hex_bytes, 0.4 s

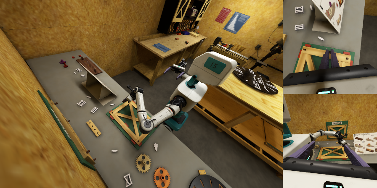R 410 543 775, -65 16 -75, -72 21 67, 128. L 0 834 615, -42 89 18, 40 0 92, 9. Base. Camera 930, 16 74 66, 98 -21 0

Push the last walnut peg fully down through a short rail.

800800800800800800000667BAD73375A800965FFF800800800
